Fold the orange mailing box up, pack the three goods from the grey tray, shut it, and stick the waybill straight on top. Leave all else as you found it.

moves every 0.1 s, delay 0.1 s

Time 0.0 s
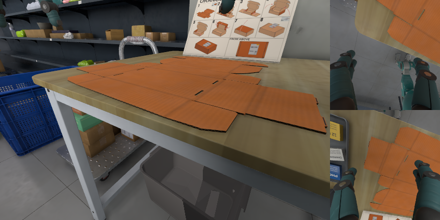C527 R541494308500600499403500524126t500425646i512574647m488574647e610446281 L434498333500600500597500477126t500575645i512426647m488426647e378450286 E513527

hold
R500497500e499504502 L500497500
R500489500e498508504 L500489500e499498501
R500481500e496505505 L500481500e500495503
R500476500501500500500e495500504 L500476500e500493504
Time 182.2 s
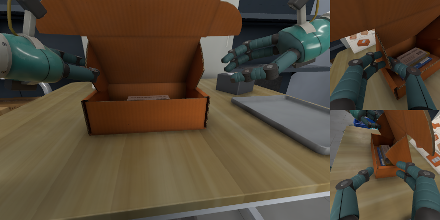C522 R542513330414549515498467595050t500466645i512533646m488533646e634455267 L462515331527525593590527466001t500509645i512486648m488495646e377510250 E494522

R530482508516467475500
R522470511517464474500
R513459514516464473500
R506453515516464474500
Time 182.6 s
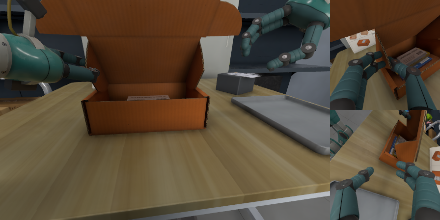C522 R552504333433574493447459574050t500466645i512533646m488533646e631454272 L462515331527525593590527466001t500509645i512486648m488495646e377510250 E494522

R503451515517464474500e469485539
R497455513516465475500
R488462511514468478500
R474475509512474482500
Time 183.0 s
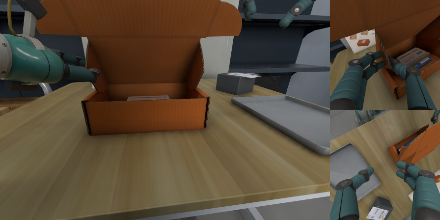C522 R553484340474596489405477523050t500466645i512533646m488533646e615447291 L462515331527525593590527466001t500509645i512486648m488495645e377510250 E494522

R461489507509481487500
R452498505506485490500
R449501504506487491500 Lt500489495i500517493
R452504502506488492500
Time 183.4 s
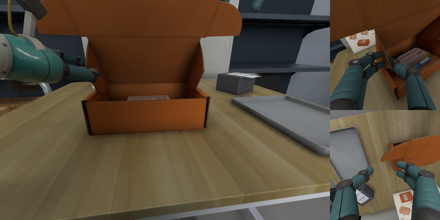C522 R535481343493600495400493497050t500466645i512533646m488533646e597443303 L462515331527525593590527466001t500509645i512486648m488495645e377510250 E494522

R460507498505490493500
R475511492503494495500
R491516485501497498500
R501514486
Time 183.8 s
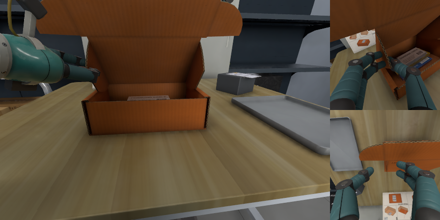C522 R524485341501600500401501487050t500466645i512533646m488533646e588443307 L462515331527525593590527466001t500509645i512487648m488495645e377510250 E494522

R502507493 L500503501499500502500
L500503501
hold
Li500516494m500506497
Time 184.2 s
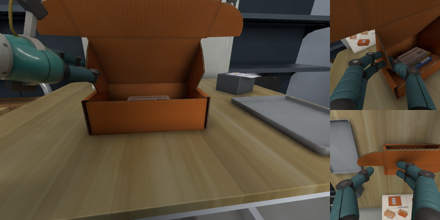C522 R524487338500600500401500486050t500466645i512533646m488533646e590444307 L462515331527526593590528466001t500510645i512487648m488496645e377510250 E494522

Ri500500501 Lt500495498i500508498m500503499
L501502501t500501500i500499500m500499500
L501501500t500502500i500498500m500498500
L502500500t500503500i500497500m500497500
Lt500504500i500497500m500496500
L502499501t500508500i500493499m500489500
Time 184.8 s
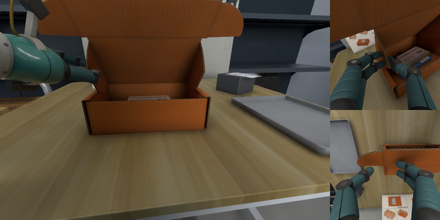C522 R524487338500600500401500486050t500466645i512533647m488533646e590444307 L462515330527527593590528466008t500513646i512483648m488493646e378510251 E494522

L500500494497507495500t500516500i500484498m500480501e491496484
Ri500501500 L497500484494518488500t500519500i500478497m500477501e474477463
L492500477492525486500i500485499e464450457
L488499477492528489500i500495500e467432465
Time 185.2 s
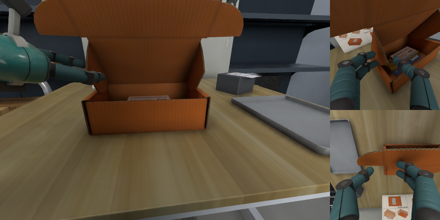C522 R524488338500600500401500486050t500466645i512533647m488533646e590444307 L462515325550528582583513446046t500531646i512465646m488471647e369500239 E494522

L486498482495526495500i500502501e478428480
L483498489499521503500
L482498494502517510500i500502500m500499500
L482498497504515512500
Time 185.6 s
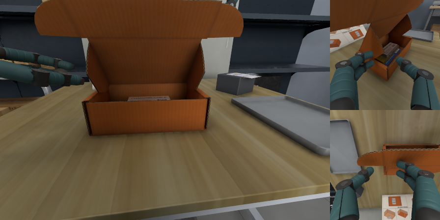C522 R524488338500600500401500486050t500466645i512533647m488533646e590444307 L457515319571532563563510423050t500534646i512466647m488468647e363478234 E494522

L481498497504515512500
L478497496504517513500e504467499
Re501497499 L473497495505521517500e503477495
Ri500500499 L468499494505524521500
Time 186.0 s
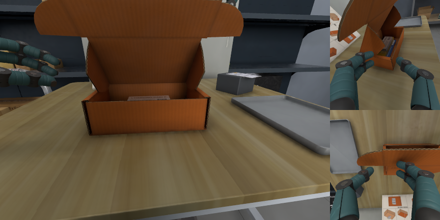C522 R524487338500600500401500486050t500466645i512533647m488533646e590444307 L448514317578542547540526412050t500534646i512467647m488467647e364458235 E494522

L467492496507528524500
L470483499507533527500
L475471504508536530500
L483459509509536531500
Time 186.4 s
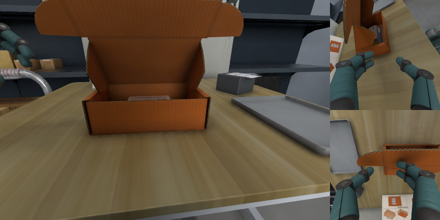C522 R524488338500600500401500486050t500466645i512533646m488533646e590443307 L434507316570570516479541411050t500534646i512467646m488467647e365454239 E494522

Ri500500501 L489452512509536530500
L493449513509537530500
L499454513508536528500e526491555
L510462513507532525500
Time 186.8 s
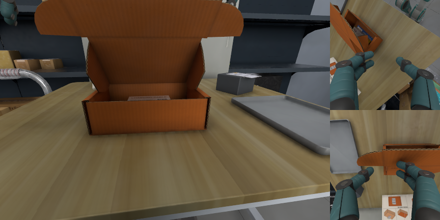C522 R524487338500600500401500486050t500466645i512533647m488533646e590443307 L429490320542591499429532438050t500534646i512467646m488467647e370456254 E494522

L523474515506526521500e533481545
L537488517505520516500e534478538
L546497518504516512500e537478535
L550501519504514510500e541477533
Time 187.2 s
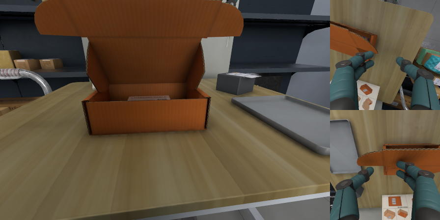C522 R524487338500600500401500486050t500466645i512533647m488533646e590443307 L439481327514599497406512469050t500534646i512467646m488467647e383448273 E494522

L546504515503512509500e538482527
L536508506503509508500e529494521
L524509500502506505500e518499513
Ri500499500 L511505499e507500505
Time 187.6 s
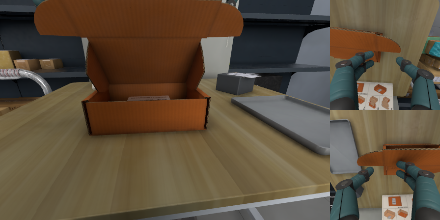C522 R524488338500600500401500486050t500466645i512533647m488533646e590443307 L456484332500600500401500486050t500534646i512467646m488467647e400441286 E494522

hold
hold
hold
R506499500500502500500 L504505497500502500500
